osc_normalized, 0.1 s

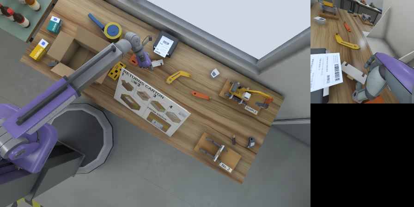R 725 -340 42, 27 -10 -96, -69 -71 -12, 26, tips 16 17 107, 16 78 105, 6 36 87, -9 31 78, -18 32 70. Base. Camera 380 -542 1416, 9 4 -99, 46 -89 1

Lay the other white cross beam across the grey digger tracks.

[-0.005, -0.013, -0.019, 0.009, 0.050, -0.009, 0.64, 0.004, 0.039, -0.011, 0.004, -0.035, -0.010, 0.000, -0.007, -0.023, 0.002, -0.010, -0.023, 0.003, -0.004, -0.012, 0.000, 0.000, 0.000]
